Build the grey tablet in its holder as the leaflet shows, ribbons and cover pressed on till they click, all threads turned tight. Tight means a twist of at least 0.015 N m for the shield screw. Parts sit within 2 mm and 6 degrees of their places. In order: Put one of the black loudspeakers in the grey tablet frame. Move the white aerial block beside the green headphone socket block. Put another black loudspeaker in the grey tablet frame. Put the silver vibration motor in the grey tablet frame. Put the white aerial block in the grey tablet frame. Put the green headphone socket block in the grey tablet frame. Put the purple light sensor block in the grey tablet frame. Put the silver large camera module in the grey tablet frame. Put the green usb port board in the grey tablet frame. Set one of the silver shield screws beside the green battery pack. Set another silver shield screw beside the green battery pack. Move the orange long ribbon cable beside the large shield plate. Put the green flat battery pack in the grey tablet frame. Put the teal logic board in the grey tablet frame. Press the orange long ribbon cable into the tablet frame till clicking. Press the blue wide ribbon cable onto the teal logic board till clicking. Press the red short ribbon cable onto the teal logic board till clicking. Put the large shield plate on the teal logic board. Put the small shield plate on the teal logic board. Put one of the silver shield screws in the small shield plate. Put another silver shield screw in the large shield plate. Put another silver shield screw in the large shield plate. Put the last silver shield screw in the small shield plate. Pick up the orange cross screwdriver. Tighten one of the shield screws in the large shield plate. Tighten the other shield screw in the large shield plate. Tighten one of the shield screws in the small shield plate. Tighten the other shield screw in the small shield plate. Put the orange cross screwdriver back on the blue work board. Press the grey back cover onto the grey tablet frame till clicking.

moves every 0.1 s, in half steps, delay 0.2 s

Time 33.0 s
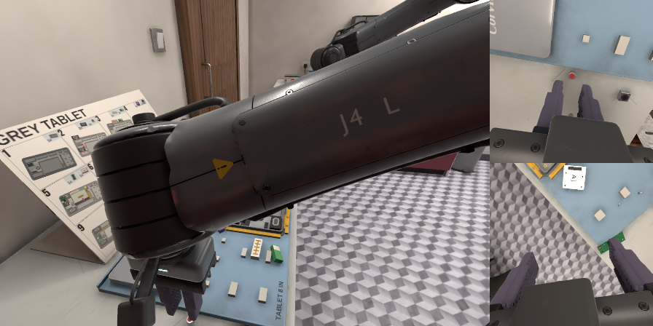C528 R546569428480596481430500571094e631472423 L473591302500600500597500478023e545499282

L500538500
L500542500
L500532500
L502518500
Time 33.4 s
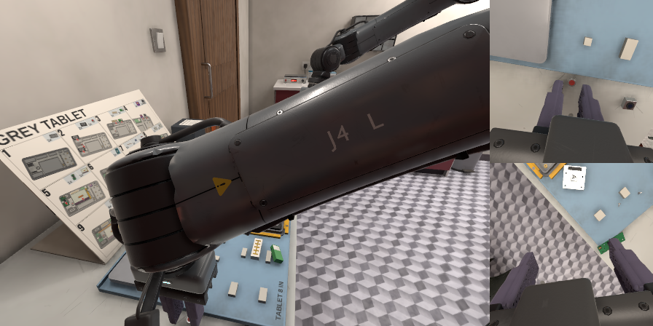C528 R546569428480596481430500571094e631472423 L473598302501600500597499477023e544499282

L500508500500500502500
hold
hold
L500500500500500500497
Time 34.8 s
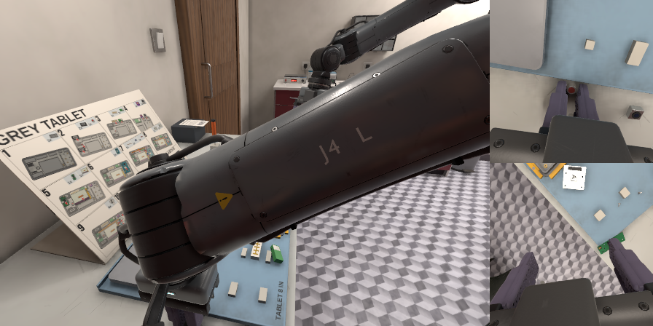C528 R546569428480596481430500571094e631472423 L473601302500600500597500478015e542498282

hold
hold
hold
L500484500
L500468502
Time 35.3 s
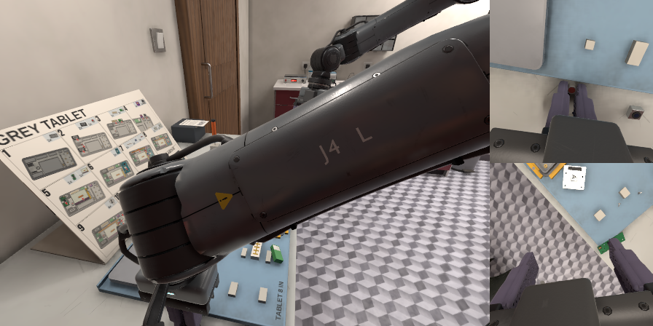C528 R546569428480596481430500571094e631472423 L473601302500600500597500478011e542498282

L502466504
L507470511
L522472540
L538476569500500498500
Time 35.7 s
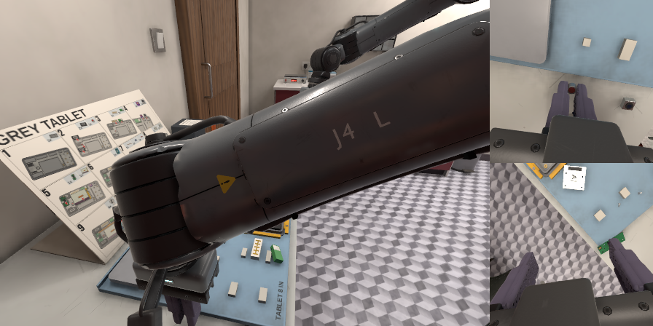C528 R546569428480596481430500571094e631472423 L473595302500600500597500478011e544498281

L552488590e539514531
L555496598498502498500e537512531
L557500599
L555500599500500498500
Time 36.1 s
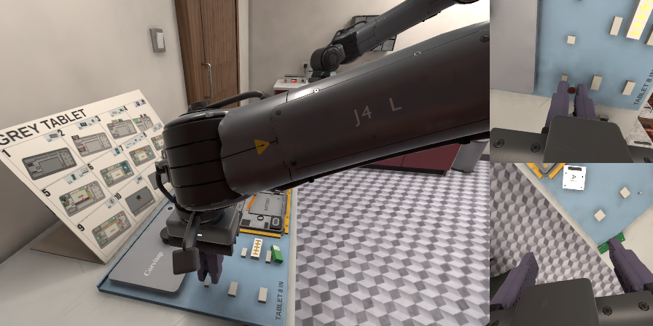C528 R546569428480596481430500571094e631472423 L482591318501600500597499477012e551501285

L557500599
L555502601500502498500
L553512594
L545518582
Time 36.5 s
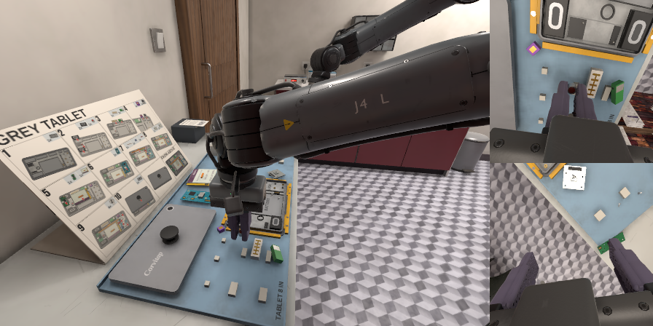C528 R546569428480596481430500571094e631472423 L495591340502600499597498477011e557502290

L536522563
L524522540
L510514519
hold
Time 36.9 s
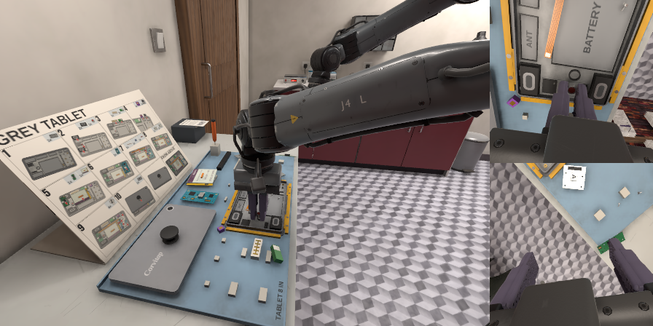C528 R546569428480596481430500571094e631472423 L504595357502600499597497476011e554503295

hold
hold
hold
L500504498500500498500
L500508498
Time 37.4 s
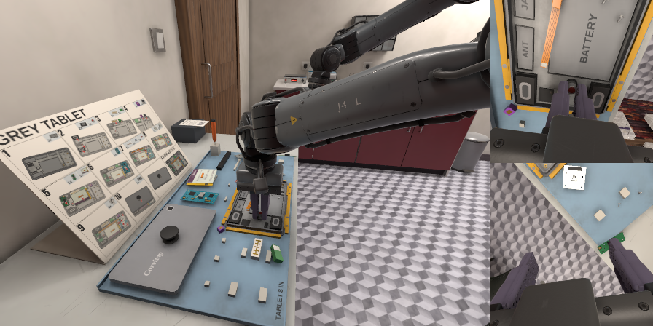C528 R546569428480596481430500571094e631472423 L504596358502600499597497476011e553503296

L500510500
L500508502
L500504500
hold
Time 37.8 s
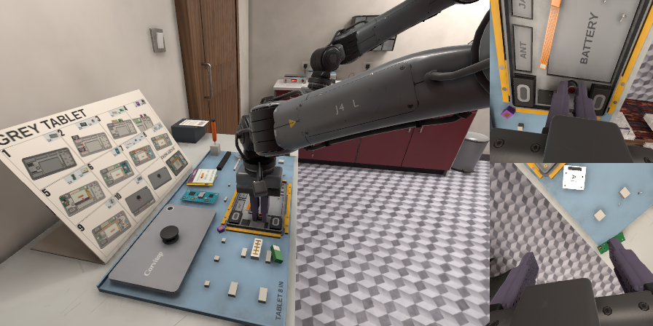C528 R546569428480596481430500571094e631472423 L504598358503600499597497476011e553504296

hold
L500502500500500500506
hold
hold
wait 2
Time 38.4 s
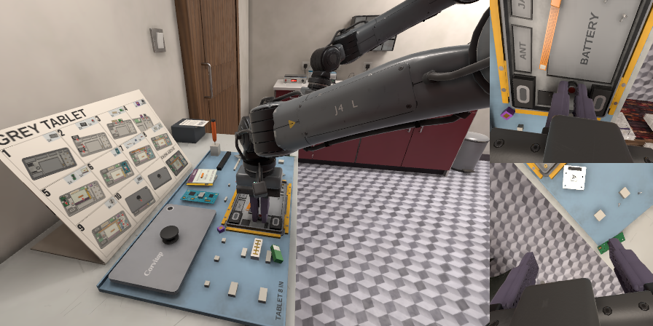C528 R546569428480596481430500571094e631472423 L504598358503600499597497476014e552504296

hold
L498484500
L498470498500500500510
L497474484
L497482468
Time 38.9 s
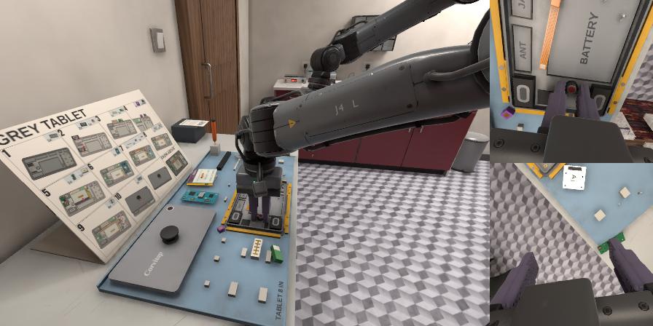C528 R546569428480596481430500571094e631472423 L504597358503600499597497476017e553504296

L493478442500498502500
L491474424502498504500
L492476430502498504500
L494482452
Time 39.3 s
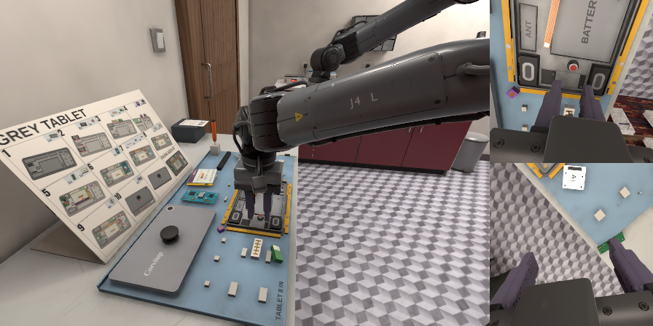C528 R546569428480596481430500571094e631472423 L503591351502600499597497477027e558503292

L496490476500500502500
hold
hold
hold
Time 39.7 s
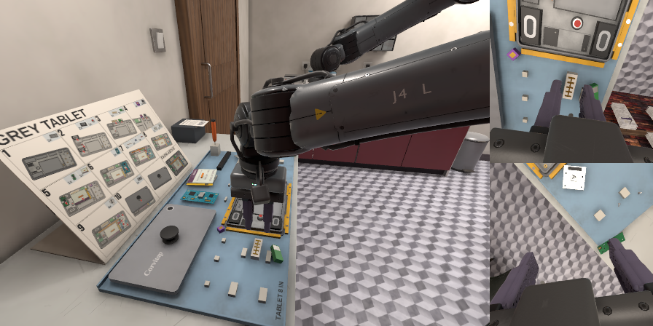C528 R546569428480596481430500571094e631472423 L502587340500600500597500477027e563500286

hold
hold
L500514500
L500530500
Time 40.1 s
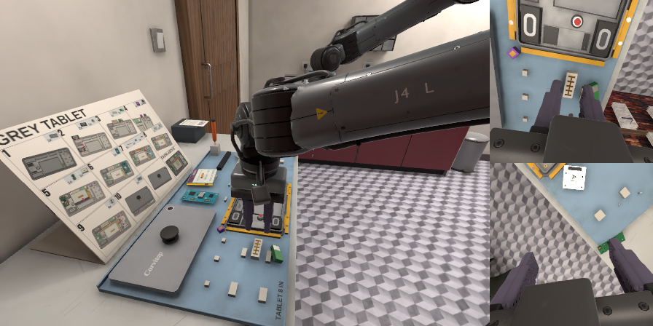C528 R546569428480596481430500571094e631472423 L502587340500600500597500477027e563500286

L500540500498500500500
L502542500
L500532500
L500520498
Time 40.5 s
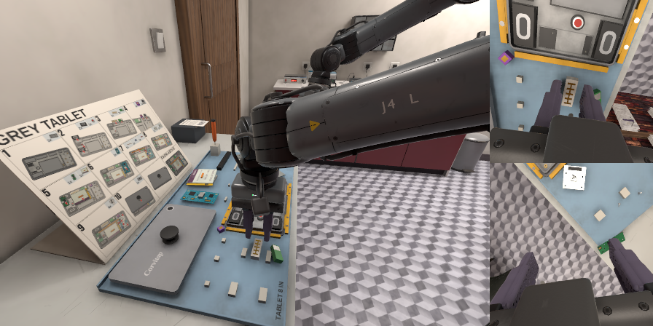C528 R546569428480596481430500571094e631472423 L502594340500600499597500477027e560500285

hold
hold
hold
L500500500500500500496
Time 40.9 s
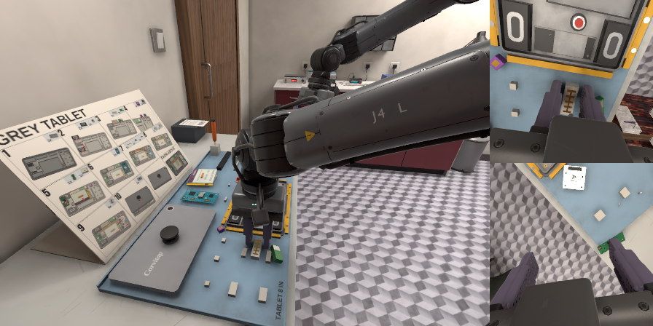C528 R546569428480596481430500571094e631472423 L502598339500600499597500477027e557501285

hold
hold
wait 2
L500500500500500500496
hold
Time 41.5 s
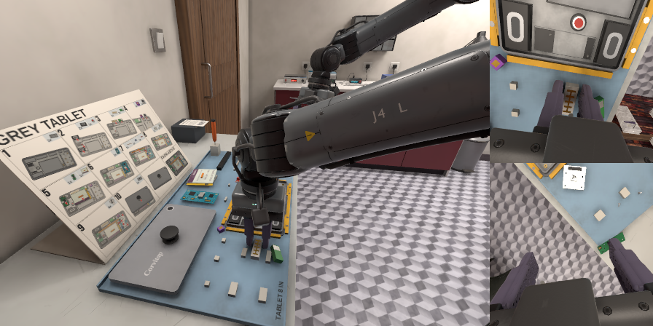C528 R546569428480596481430500571094e631472423 L502598339500600499597500477023e557500285

L500500500500500500496
hold
L500500500500500500496
hold
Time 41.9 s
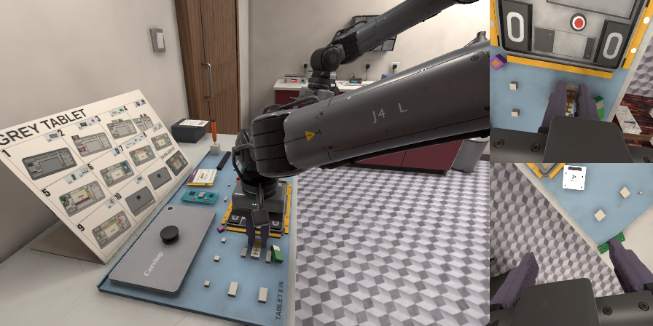C528 R546569428480596481430500571094e631472423 L502598339500600499597500477016e557500285

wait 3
L500484500
L500470502
L499472508
L494480523
L487486551
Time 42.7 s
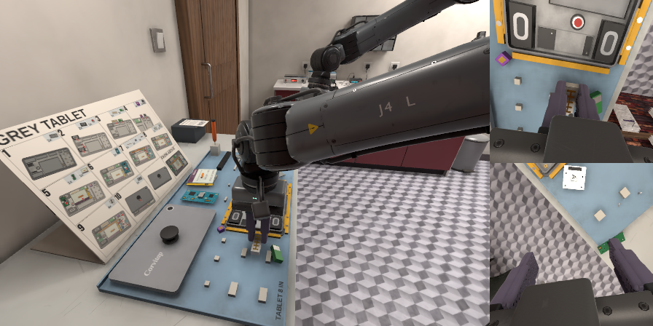C528 R546569428480596481430500571094e631472423 L502594340500600499597500477016e559500285

L481490576
L476494592
L475498597
L476506592502500500500
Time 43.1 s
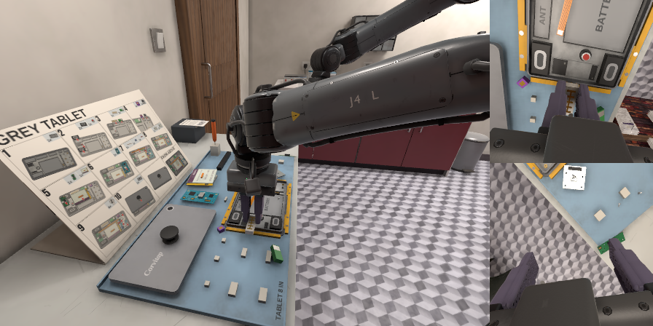C528 R546569428480596481430500571094e631472423 L499591353500600499597500477016e556502291

L479512584
L485514562
L489512539
L495508516
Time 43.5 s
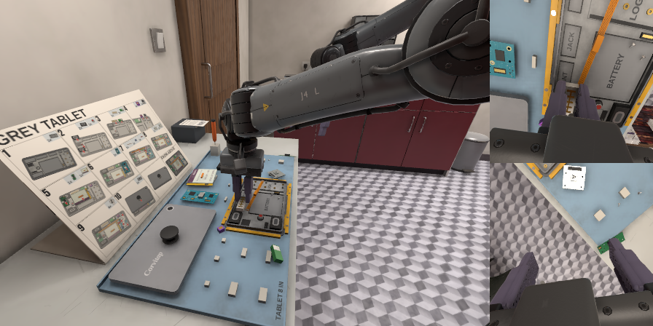C528 R546569428480596481430500571094e631472423 L494593372500600500597499477016e546504305

L499502506
hold
hold
L500508498
L500516498502500502500
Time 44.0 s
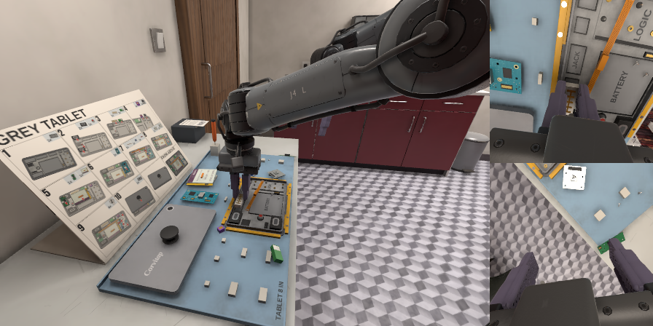C528 R546569428480596481430500571094e631472423 L493594376500600500597500477016e542504310

L500514500
L500510498
hold
L500502500
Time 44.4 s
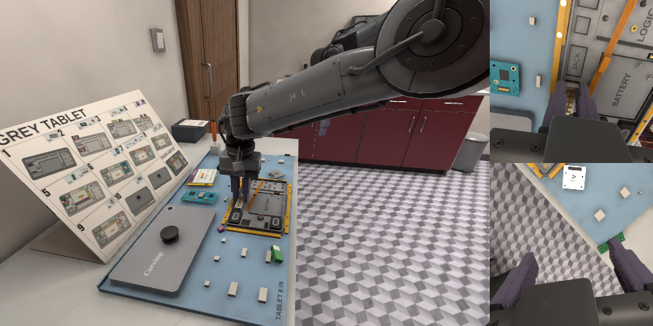C528 R546569428480596481430500571094e631472423 L493597375500600501597501477016e541504310

hold
hold
L500500500500500500510
L500500500500500500505
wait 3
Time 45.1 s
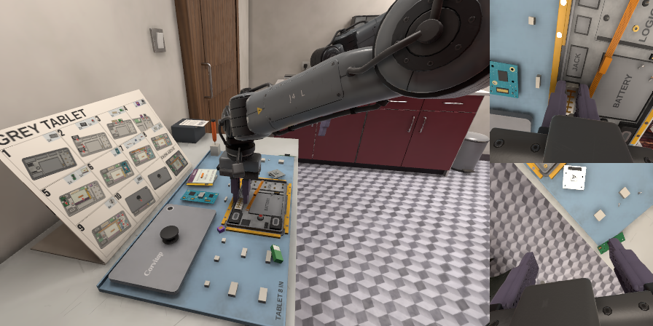C528 R546569428480596481430500571094e631472423 L493597375499600501597501477016e541504310

hold
hold
hold
hold
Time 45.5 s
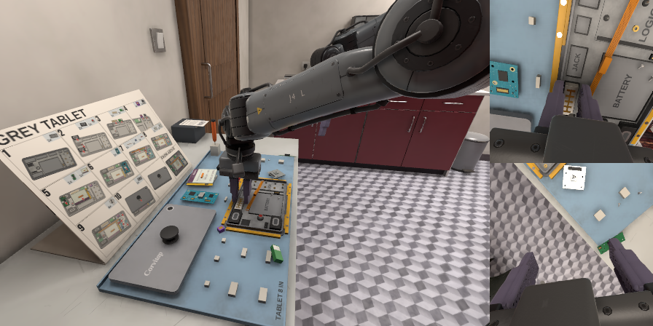C528 R546569428480596481430500571094e631472423 L493597375499600501597501477021e541504310

hold
L500486500
L502472498500500500506
L507476483500496500500
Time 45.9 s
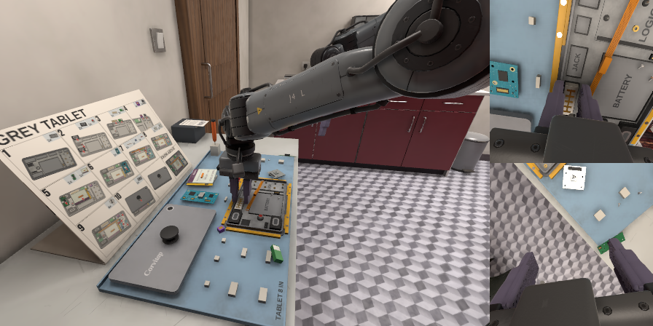C528 R546569428480596481430500571094e631472423 L493597375499600501597501477021e541504310

L517486464498492500500
L530490435498486502500
L540490410498480504500e566492426
L545490398498478504500
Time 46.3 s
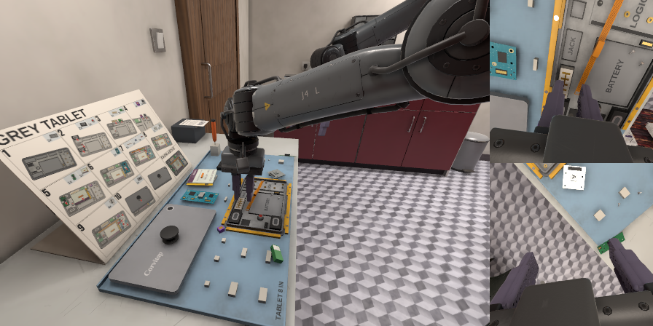C528 R546569428480596481430500571094e631472423 L495592370499600500598501481022e545504305

L547490399498478504500
L543488400498478504500
L543488402496478504500
L535490421498482504500
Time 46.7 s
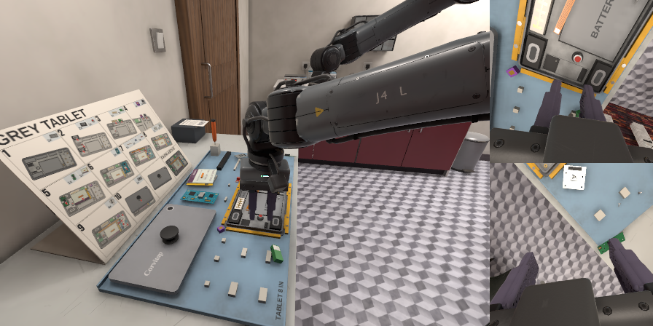C528 R546569428480596481430500571094e631472423 L505590348496600499600504498027e560501288

L523492446498488504500
L510496473
L503500492500498500500
hold
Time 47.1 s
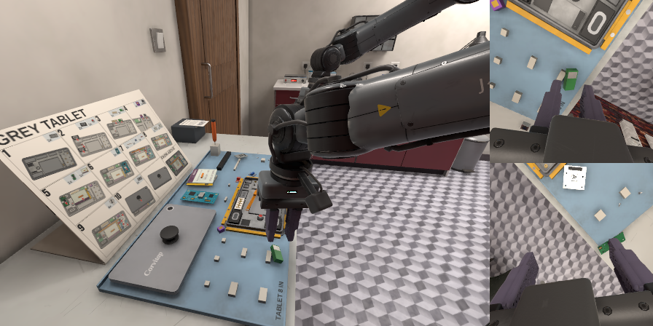C528 R546569428480596481430500571094e631472423 L512587332493600497599507510027e570494274

hold
L504502504499500514496e477486466
L509502505499502528500e453476444
L514502499497502534500e441478451
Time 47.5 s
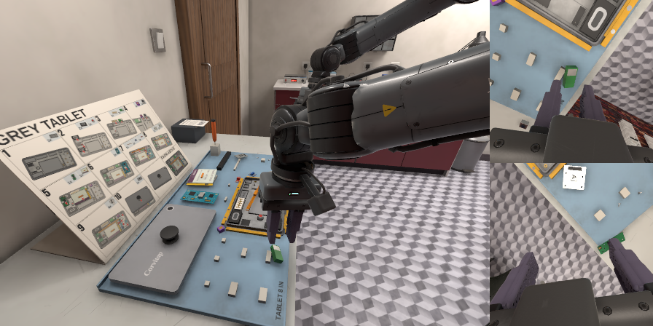C528 R546569428480596481430500571094e631472423 L512588332492600497599509511027e570494274

L514502499497502536500e446490477
L514502497497500538500
L512500497497500536500
L508498497496500522500
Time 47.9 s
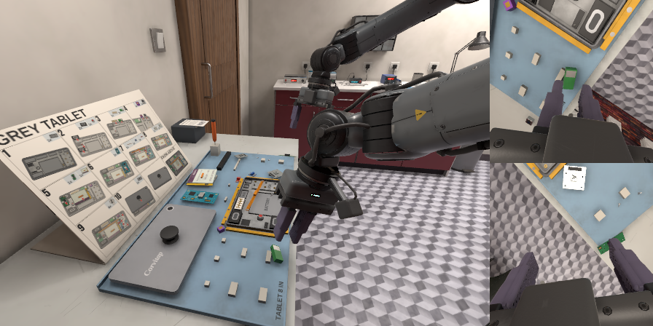C528 R546569428480596481430500571094e631472423 L515588333466594496594534509023e559490264

hold
hold
hold
L496514500
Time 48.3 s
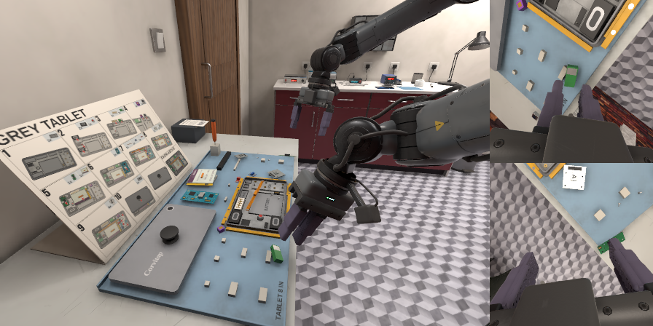C528 R546569428480596481430500571094e631472423 L516588332454588494588547508023e558492267

L488526499498498502500
L482534498
L482536498498498502500
L486528497
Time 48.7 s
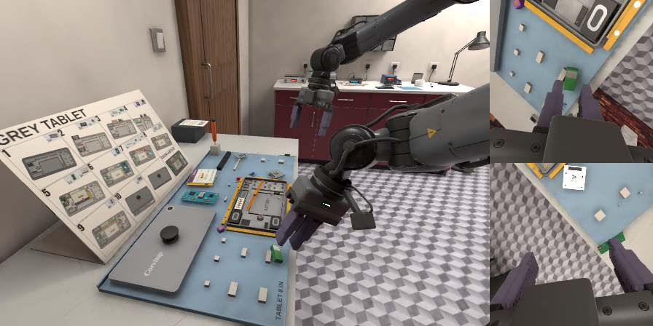C528 R546569428480596481430500571094e631472423 L514592332453588493588547508023e558493269

L492516501
L496508498
L498502498
hold
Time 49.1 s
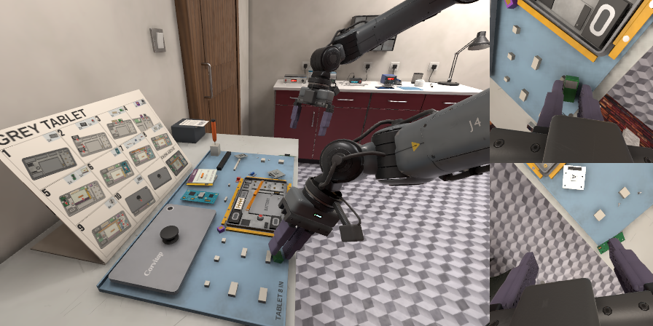C528 R546569428480596481430500571094e631472423 L512597332452588492587548508023e557495272

L500500500500500500496
hold
hold
hold
L500500500500500500496
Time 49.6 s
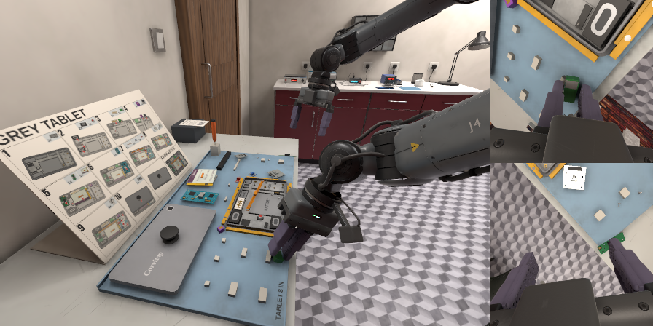C528 R546569428480596481430500571094e631472423 L511597332452588492587548508019e557495272

hold
L500500500500500500496
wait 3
L508486501
L512474503
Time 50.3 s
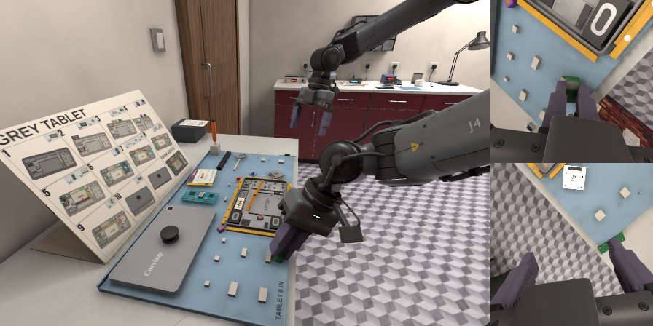C528 R546569428480596481430500571094e631472423 L511597332452588492587548508016e557495272

L507472511500502496500
L494476527499504492500
L479482558496508482500
L468490589495512470500
